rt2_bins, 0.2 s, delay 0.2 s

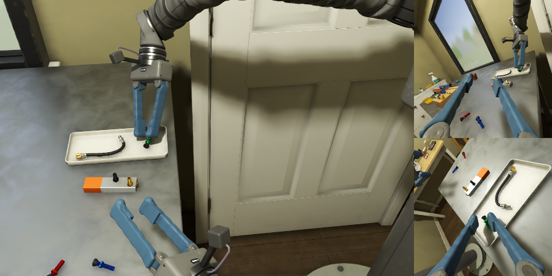R 541 -466 39, 43 54 -72, 39 -83 -40, 24. L 676 -209 124, 14 -99 8, -78 -16 -60, 50. Camera 791 199 671, -39 -62 -68, -85 53 0

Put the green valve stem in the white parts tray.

0 127 126 137 128 128 128 206 128 128 128 128 128 128 152
